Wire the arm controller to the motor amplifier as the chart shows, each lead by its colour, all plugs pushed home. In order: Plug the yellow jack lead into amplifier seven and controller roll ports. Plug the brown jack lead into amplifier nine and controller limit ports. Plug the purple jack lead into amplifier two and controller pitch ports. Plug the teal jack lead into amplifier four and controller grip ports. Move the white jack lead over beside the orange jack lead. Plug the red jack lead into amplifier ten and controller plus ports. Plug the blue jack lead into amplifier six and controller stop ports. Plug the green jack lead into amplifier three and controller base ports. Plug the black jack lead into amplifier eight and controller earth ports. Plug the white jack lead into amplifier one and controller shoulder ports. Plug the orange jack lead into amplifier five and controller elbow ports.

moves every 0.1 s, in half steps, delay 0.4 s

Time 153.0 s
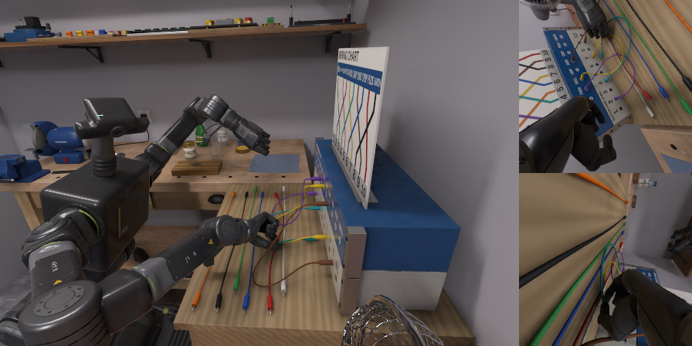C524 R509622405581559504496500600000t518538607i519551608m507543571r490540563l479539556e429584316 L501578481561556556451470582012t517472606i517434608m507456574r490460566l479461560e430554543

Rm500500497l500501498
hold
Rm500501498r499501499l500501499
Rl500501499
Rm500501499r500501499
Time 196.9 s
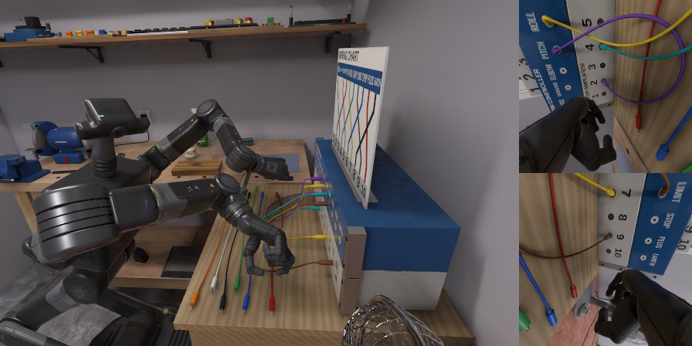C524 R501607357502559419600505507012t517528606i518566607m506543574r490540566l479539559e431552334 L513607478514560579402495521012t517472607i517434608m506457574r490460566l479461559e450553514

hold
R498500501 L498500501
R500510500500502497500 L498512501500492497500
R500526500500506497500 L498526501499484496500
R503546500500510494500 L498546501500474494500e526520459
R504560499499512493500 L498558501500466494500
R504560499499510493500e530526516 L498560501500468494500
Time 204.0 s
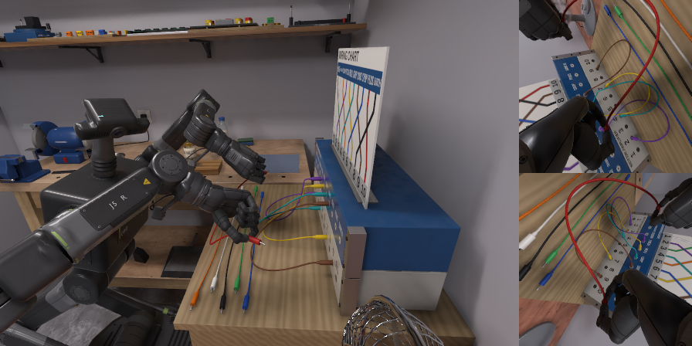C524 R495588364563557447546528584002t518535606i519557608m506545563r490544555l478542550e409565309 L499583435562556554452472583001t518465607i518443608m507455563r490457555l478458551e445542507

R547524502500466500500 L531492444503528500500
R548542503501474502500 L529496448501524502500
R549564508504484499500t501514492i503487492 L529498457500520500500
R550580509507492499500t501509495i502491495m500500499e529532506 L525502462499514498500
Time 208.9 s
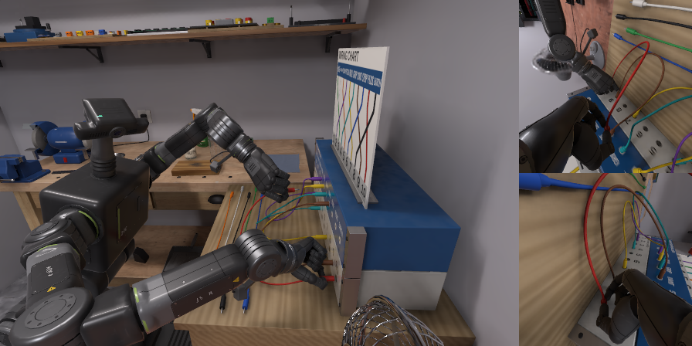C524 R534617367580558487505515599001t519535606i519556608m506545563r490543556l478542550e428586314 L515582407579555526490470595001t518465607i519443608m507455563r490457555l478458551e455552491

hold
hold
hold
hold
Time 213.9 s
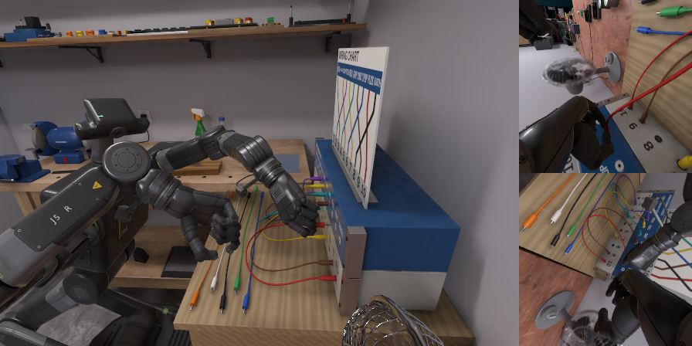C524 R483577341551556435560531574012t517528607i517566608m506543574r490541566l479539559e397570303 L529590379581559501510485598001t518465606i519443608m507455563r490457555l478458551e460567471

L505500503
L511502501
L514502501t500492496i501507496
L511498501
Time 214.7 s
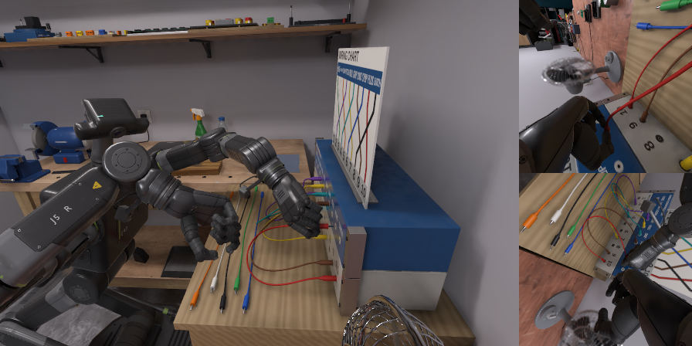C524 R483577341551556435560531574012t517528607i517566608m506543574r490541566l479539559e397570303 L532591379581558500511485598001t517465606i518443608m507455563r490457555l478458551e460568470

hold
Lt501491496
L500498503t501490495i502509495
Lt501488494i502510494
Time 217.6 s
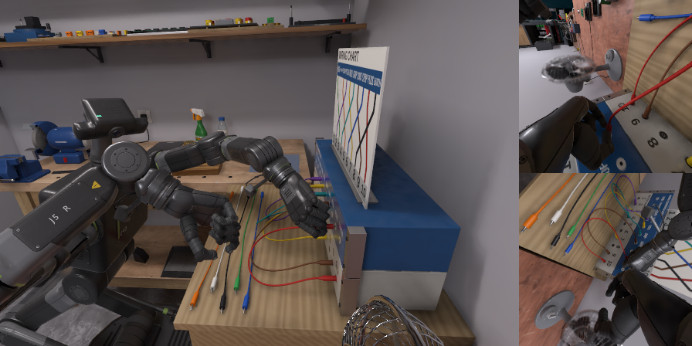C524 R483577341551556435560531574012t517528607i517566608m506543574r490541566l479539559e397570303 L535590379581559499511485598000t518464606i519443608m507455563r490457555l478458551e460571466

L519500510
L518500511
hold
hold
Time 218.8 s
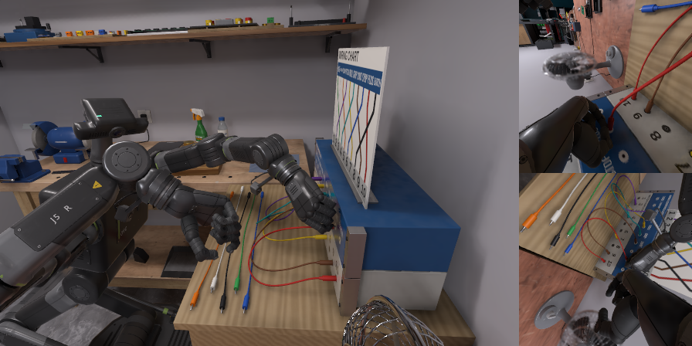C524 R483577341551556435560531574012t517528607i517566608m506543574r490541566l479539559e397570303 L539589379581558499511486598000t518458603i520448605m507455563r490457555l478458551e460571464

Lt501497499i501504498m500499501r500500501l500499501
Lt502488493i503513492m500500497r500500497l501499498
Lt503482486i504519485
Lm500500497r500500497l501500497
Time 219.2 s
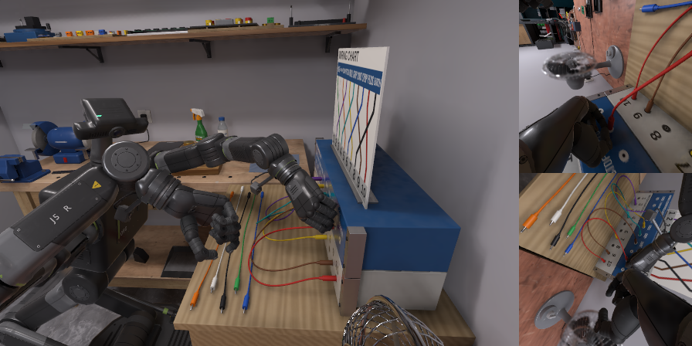C524 R483577341551556435560531574012t517528607i517566608m506543574r490541566l479539559e397570303 L539588379581558499511486598000t518459605i519448607m507457572r490460564l479461558e460571464

Li504517486m500500498r500500498
Lt502487489i503513489
Lt501499497i501500496m500500501r500500501l500500501
Lt500512501i499488500m499500502r500499503
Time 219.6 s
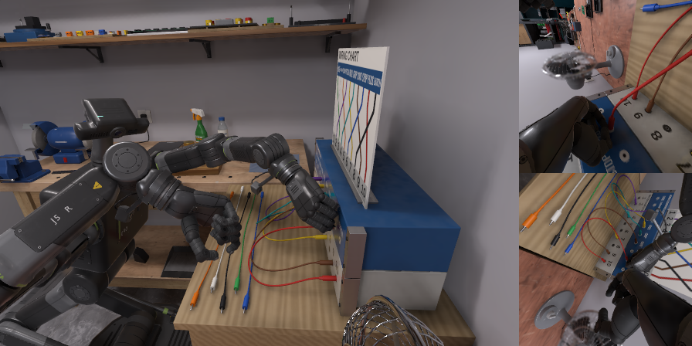C524 R483577341551556435560531574012t517528607i517566608m506543574r490541566l479539559e397570303 L539588379581558499511486598000t518458605i519448608m507457571r490460564l479461558e460571464

Lt499515502i498484502r500499503l500500502
Li498486503m500500503r500500502l500500502
Lr500500502
Lt500501500i499499500l500500502
Li500502500l500500501
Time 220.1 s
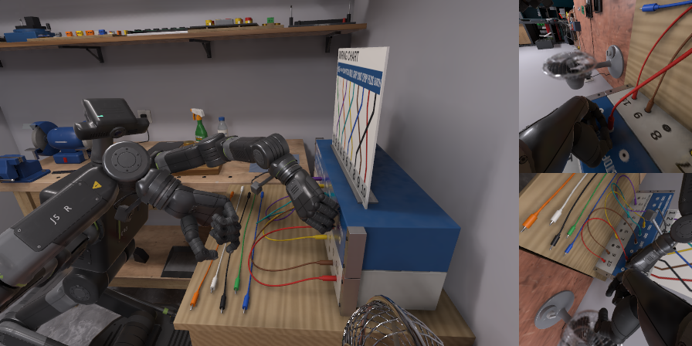C524 R483577341551556435560531574012t517528607i517566608m506543574r490541566l479539559e397570303 L539588379581558500511486598000t518459603i520446605m507457571r490460563l479461557e460571464

hold
L497498503
Lt500499500
hold
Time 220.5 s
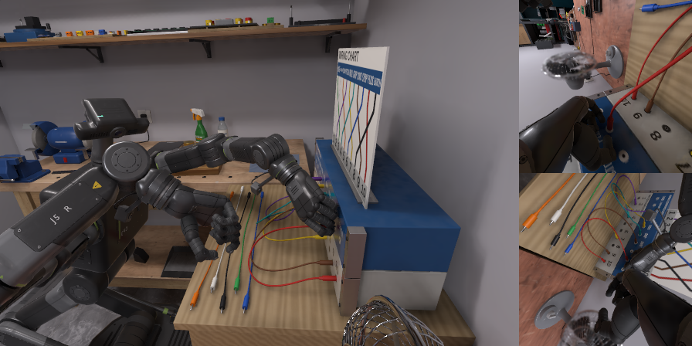C524 R483577341551556435560531574012t517528607i517566608m506543574r490541566l479539559e397570303 L539589379581558500511486598013t517472606i517433608m507457574r490459566l479461559e460571464

Li500501499
Lt500499500
Li500501500
hold
L491502502499500493500
L481510503498498483500
L473518502500500476500
L470522502500500476500e512506538
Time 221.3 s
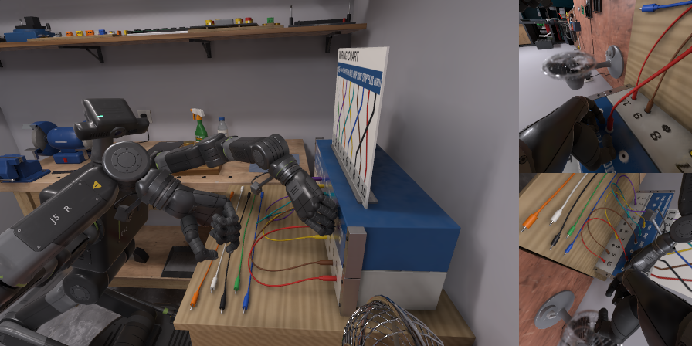C524 R483577341551556435560531574012t517528607i517566608m506543574r490541566l479539559e397570303 L539589379581558500511486598010t517471606i518435608m507457574r490459566l479461560e460571464

L477516501500500482500
hold
hold
hold
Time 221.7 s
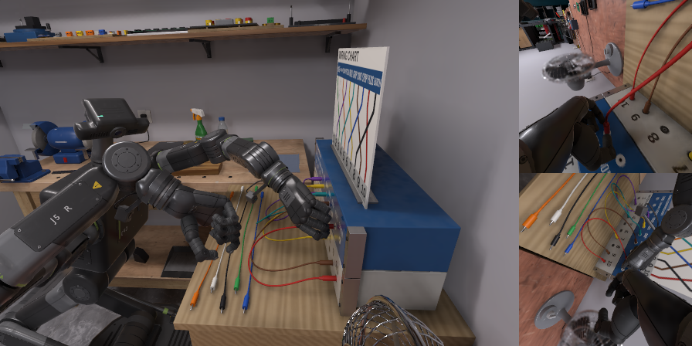C524 R483577341551556435560531574012t517528607i517566608m506543574r490541566l479539559e397570303 L536591379588548500509484598010t517471606i518435608m507457574r490459566l479461560e461570470

hold
L497494503t500497501i500504500
L498490501t500496501i500505500
Lt500496500i500505500
Li501505500
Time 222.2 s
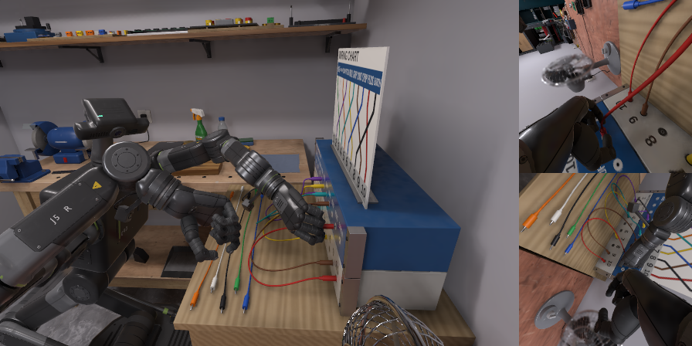C524 R483577341551556435560531574012t517528607i517566608m506543574r490541566l479539559e397570303 L534592379590543500507484598010t517471606i518435608m507457574r490459566l479461560e462571473

Lt501498500i501505500
L497498503i501506500
Lt501498498i501504497r500500499
Lt501489493i502510492m500500498r500500497l500500498
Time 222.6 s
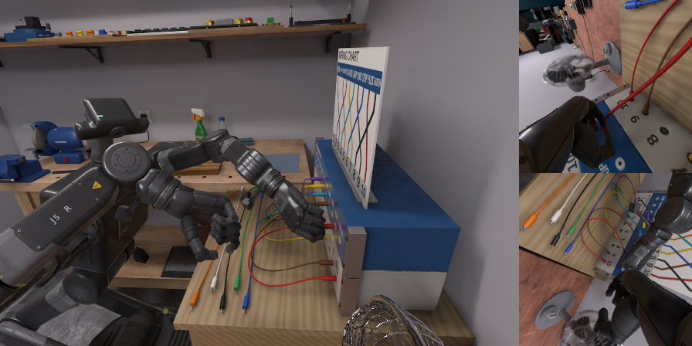C524 R483577341551556435560531574012t517528607i517566608m506543574r490541566l479539559e397570303 L534591379590543500508484598003t517467607i518440608m507457574r490459566l479461560e462571473

Lt502482488i503516487m500500497
Lt502481488i504518487m500500497r500500497l501500497
Lt502480488i504520486m500500497r500500497
Lm500500497l501499497
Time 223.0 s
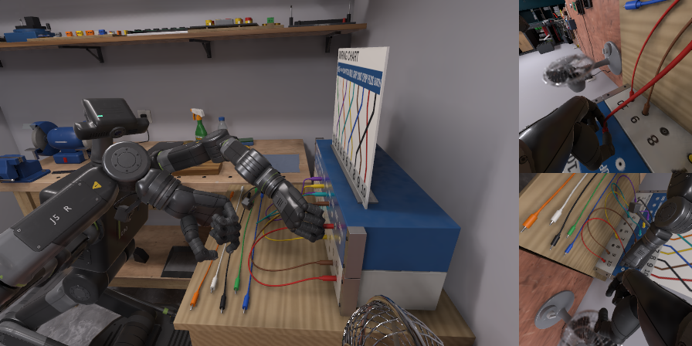C524 R483577341551556435560531574012t517528607i517566608m506543574r490541566l479539559e397570303 L534591379590543500508484598002t518467607i519443608m507457574r490459566l479461560e462570473

Lm500500497r499500497
Lm500500497l500500498
Lm500500497r500500497l500500498
hold
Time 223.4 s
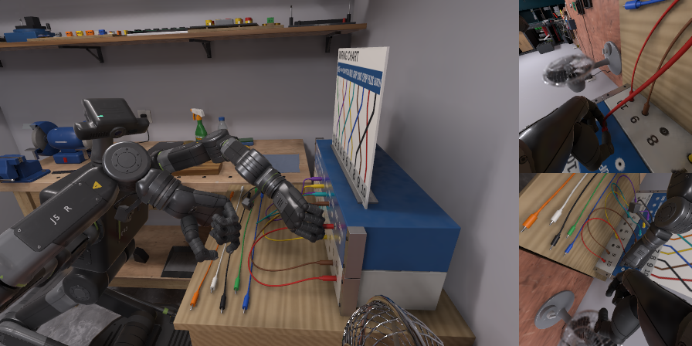C524 R483577341551556435560531574012t517528607i517566608m506543574r490541566l479539559e397570303 L534591379590543500508484598000t517465606i519443608m507457570r491459562l479461556e462571473

Lm500500497r500499497l500499498
hold
hold
L498496504m500499499r500499499l500499499
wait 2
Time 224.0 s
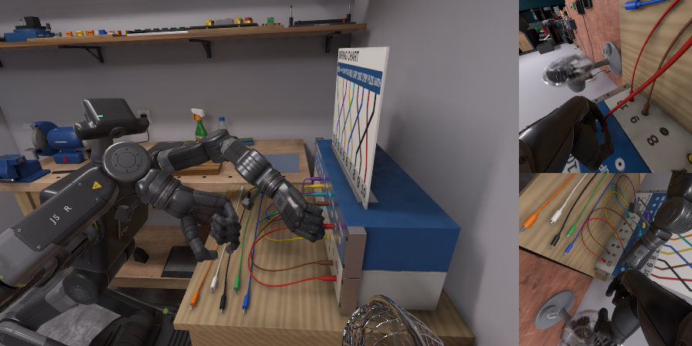C524 R483577341551556435560531574012t517528607i517566608m506543574r490541566l479539559e397570303 L534591379590543500508484598000t517465606i519443608m507457564r490459557l479459552e462571473

L505496506
L511496506
L512496508
hold
hold
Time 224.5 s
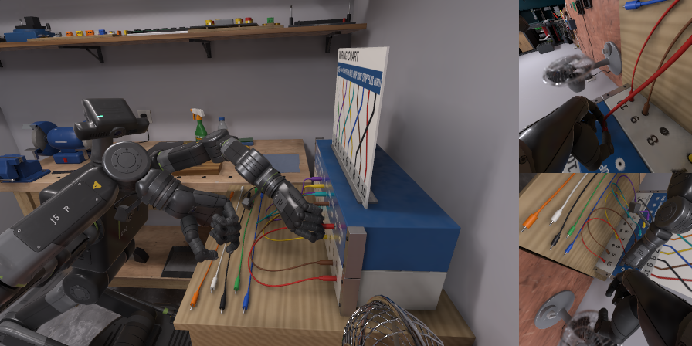C524 R483577341551556435560531574012t517528607i517566608m506543574r490541566l479539559e397570303 L534591379590543500508484598001t517465606i519443608m507456563r490458556l478458551e462571473

hold
hold
L514500509
L516500510
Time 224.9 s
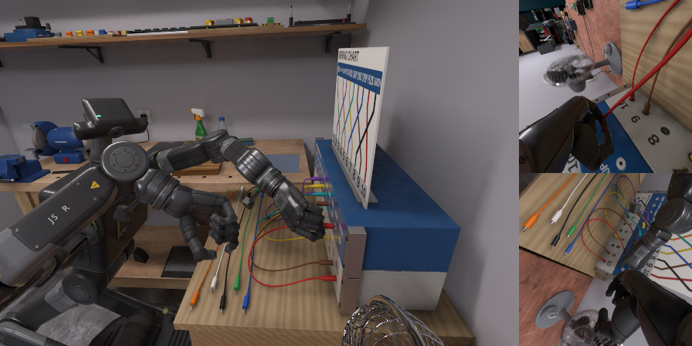C524 R482577341551556435560531574012t517528607i517566608m506543574r490541566l479539559e397570303 L534591379590543499508484598001t517465606i519443608m507456563r490458556l478458551e462571473

L516500510
L516500510
hold
hold
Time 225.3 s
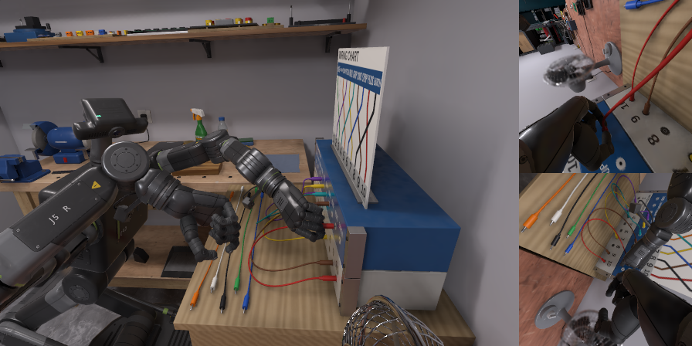C524 R483577341551556435560531574012t517528607i517566608m506543574r490541566l479539559e397570303 L534591379590543499508484598001t518465606i519443608m507456563r490458556l478458551e462571473

L516500510
L519500510
hold
hold
hold
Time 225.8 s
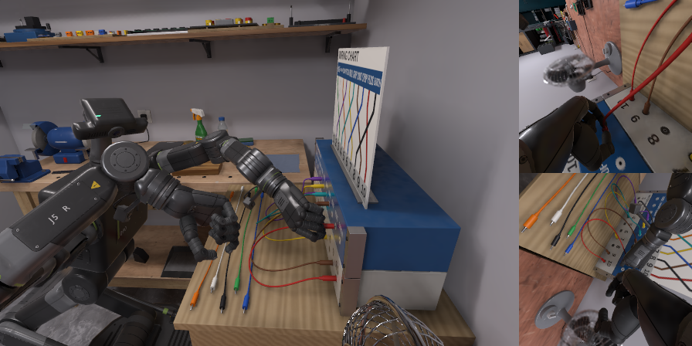C524 R483577341551556435560531574012t517528607i517566608m506543574r490541566l479539559e397570303 L535591379590543499508484598001t518465606i519443608m507456563r490458556l478458551e462571473

L516498510
R500498503 L518498508
hold
hold
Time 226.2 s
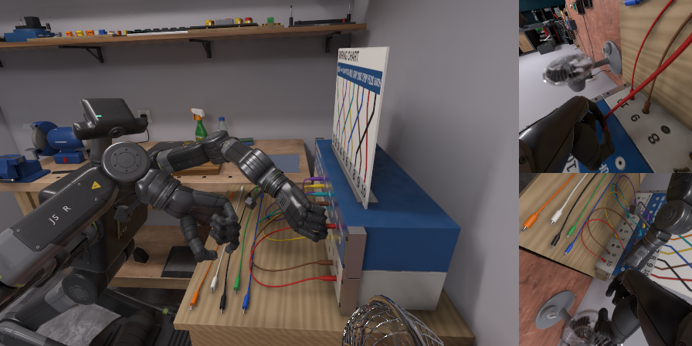C524 R483577341551556435560531574012t517528607i517566608m506543574r490541566l479539559e397570303 L536591379590543499508484598001t518465606i519443608m507456563r490458556l478458551e462572472

L514500509
L507498508
L501496504
L497494503
L496494501
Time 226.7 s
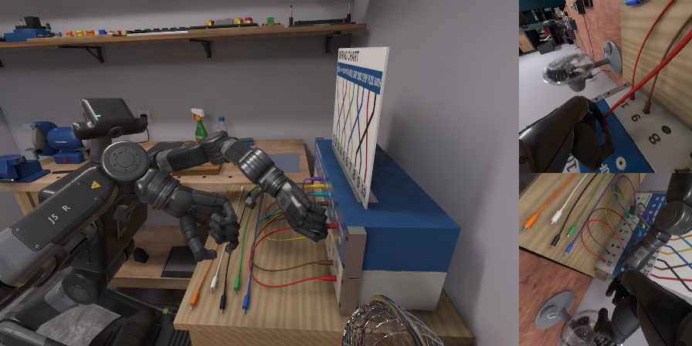C524 R482577341551556435560531574012t517528607i517566608m506543574r490541566l479539559e397570303 L536591379590543499508484598001t518465606i519443608m507456563r490458556l478458551e462572472

hold
hold
Lt501489495i502511494
L497492503t500500499i500501500
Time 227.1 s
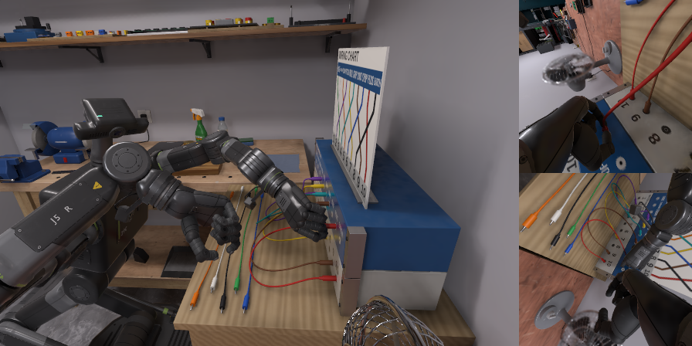C524 R483578341551556435560531574012t517528607i517566608m506543574r490541566l479539559e397570303 L536591379590543500508484598001t518465606i519443608m507456563r490458556l478458551e462571472

L494492502t500501500i500499500
Lt500502500i500498500
L494496502t500503500i500498499
L494496502t500503500i500497500
L493494504t499506500i499492499m500501504r500500503l501502502
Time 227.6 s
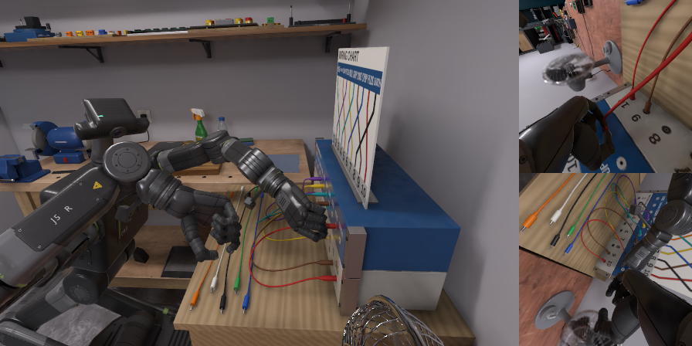C524 R483577341551556435560531574012t517528607i517566608m506543574r490541566l479539559e397570303 L536591379590543500508484598001t518465606i519443609m507456563r490458556l478458551e462571472

L488490505t499503500m500500506r500501504l501503503
L477480510501498502500t499502500m500500506r500503505l500502505
L462470517503498503500i499499500m500500506r500501506l500501504
L449464539508494506500m500500505
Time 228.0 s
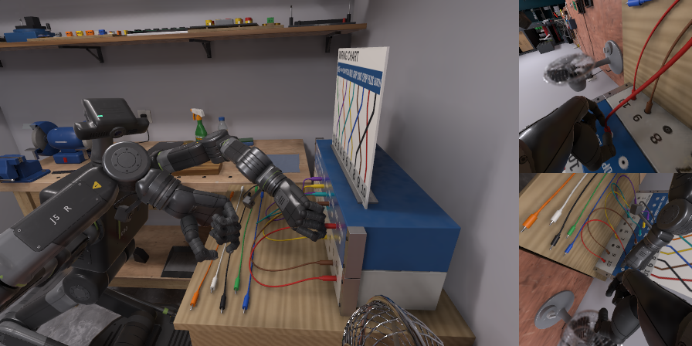C524 R483577341551556435560531574012t517528607i517566608m506543574r490541566l479539559e397570303 L535590378590543500508484598006t518469606i519440608m507456563r490458556l478458551e462571472

L442464561515488511500r500499503l501500502e486452536
L439466579520484514500m500500502r500500502e480444541
L440470587522482516500l500500502e479448540
R498498504500502500500 L444474594522478516500e479454542
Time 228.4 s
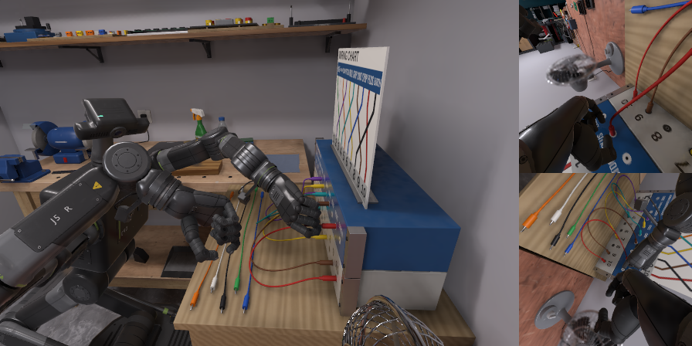C524 R483578341551556435560531574012t517528607i517566608m506543574r490541566l479539559e397570303 L531587380590544501507483598012t517472606i518434607m507456570r490460562l478461556e461568474

R501500507502506499500 L448480596517474514500e479460542
R505500515500512497500 L456486596509470511500e480466550
R506502522502518496500 L466494598501466504500e482474553
R508502527503522495500 L475500599496462501500e482480555
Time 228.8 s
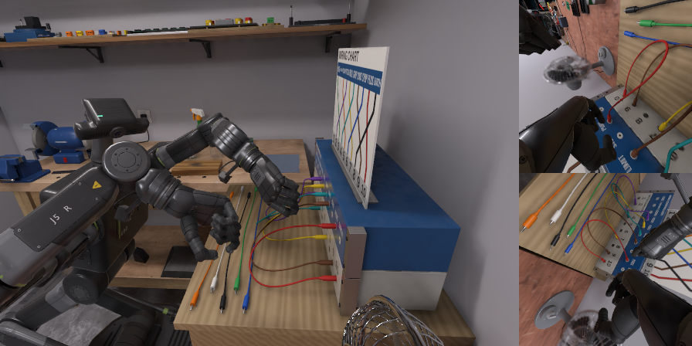C524 R483577341551556435560531574012t517528607i517566608m506543574r490541566l479539559e397570303 L519580394585550515500472596012t517472606i517434608m507456574r490460565l479461558e458557483

R508502527503524495500 L479502601493458498500e480482557
R508504527503526495500 L479504598492458497500
R508502527503526495500 L479502598493458495500
R508504527503526495500 L479504598493458495500
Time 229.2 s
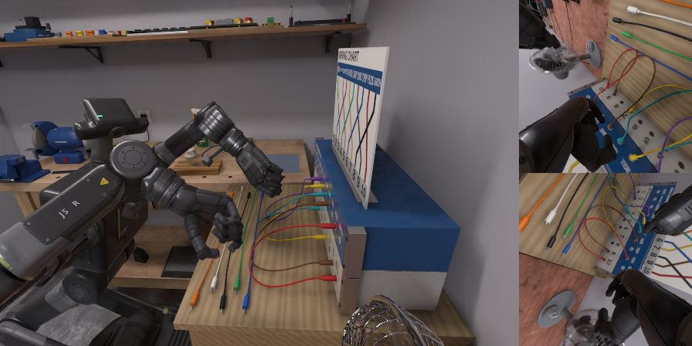C524 R484578343547556432566529569012t517528607i517566608m506543574r490541566l479539559e399568304 L510578413577554534484465592012t517472606i517434608m507456574r490460566l478461559e454551494

R510502526503526495500 L480504599493458495500e480492550
R510502526503524495500 L480504596492460497500e478494548
R508502527503524495500 L479502598492460497500e477496549
R508504527503526495500 L480504599492460497500e478500548
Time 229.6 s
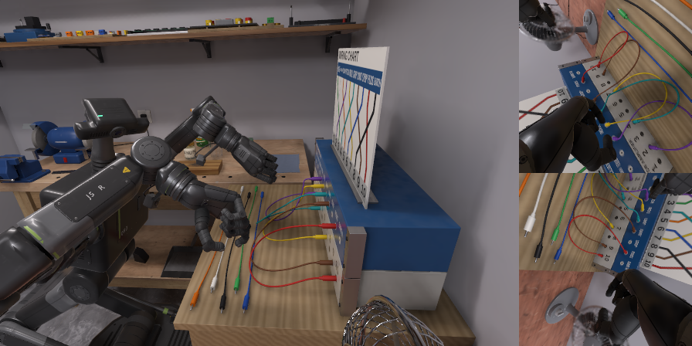C524 R485579348537556426578525557012t517528607i517566608m506543574r490541566l479539559e406563309 L505579433567554551458471586012t517472606i517434608m507456574r490460566l478461559e450548505

R510506526503526495500 L482506598493458495500
R508520525502526493500 L484520588492458494500
R507538520502524493500 L489538576493460492500
R505560515502524490500 L497562558495462491500
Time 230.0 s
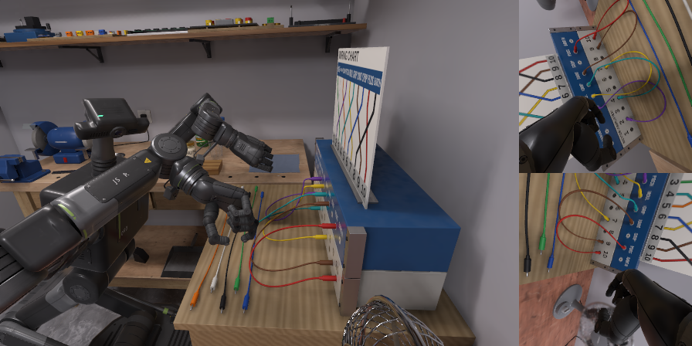C524 R487580352526557422588521544012t517528607i517566608m506543574r490541566l479539559e413558315 L501580453552556565435477572012t517472606i517434608m507456574r490460566l478461559e445547516

R502578509502524487500e534514518 L501578544496462490500e520524499
R500586506502524487500 L502584536495462488500e526526488
R497582505502522487500 L502580533495464488500e527526485
R498562507502516490500 L501564526498472491500e518512484
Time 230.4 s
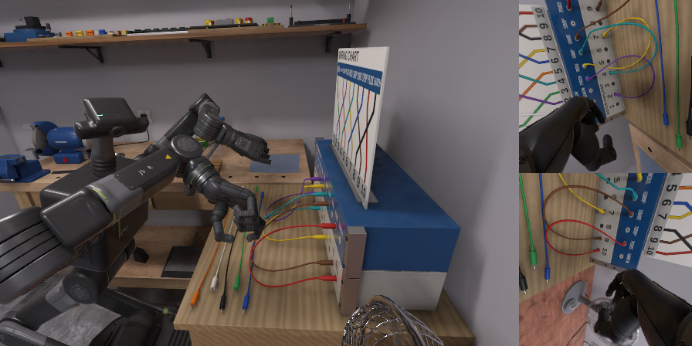C524 R488584357514558419595516528012t517528607i517566608m506543574r490541566l479539559e420555321 L497585471535558574416484552012t517472606i517434608m507456574r490460566l478461559e442549524

R498540504500512494500 L499542517499482496500e507496483
R497518503500506497500 L498516507e499490490
L497504503499498498500
hold
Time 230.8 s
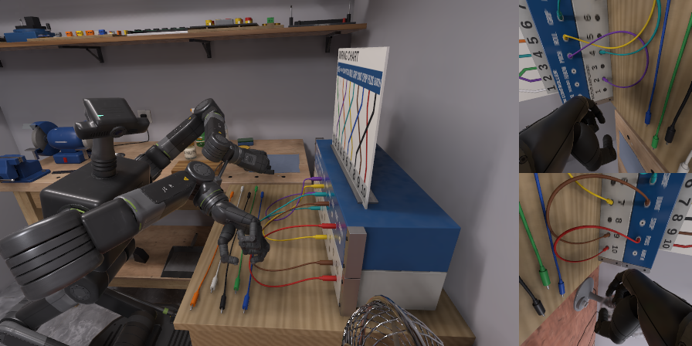C524 R489601358505558419599508512012t517528607i517566608m506543574r490541566l479539559e427559325 L497601479520558579405492529012t517472606i517434608m507456574r490460566l478461559e447554524

hold
hold
hold
L499498498
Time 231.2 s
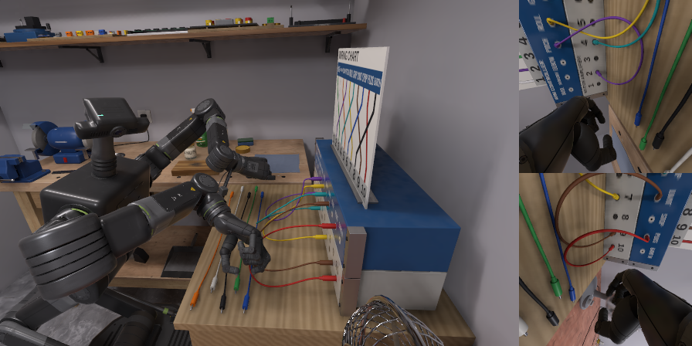C524 R488607359502558419600505506012t517528607i517566608m506543574r490541566l479539559e430561326 L497607482514558580402495522012t517472606i517434608m507456574r490460566l478461559e447553521

hold
hold
L497498500
hold
hold
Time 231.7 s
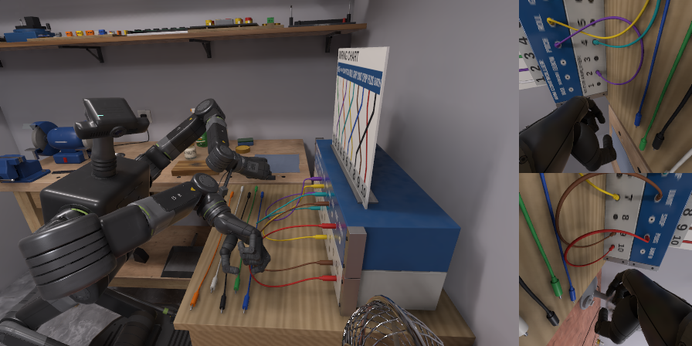C524 R488607359502559419600505507012t517528607i517566608m506543574r490541566l479539559e430561326 L497607482515559580402495522012t517472606i517434608m507456574r490460566l478461559e447553522

R500510500499504498500e506496510 L498510501499494498500
R500526500500510497500e512494516 L500526500500486497500
R500548500500516494500e523502523 L503548500500476494500e528516459
R500560500499520493500 L502560499499472493500e528510447
R499562498500518494500 L500562500499474493500e525510452
R499552498500512494500 L500552500499480496500
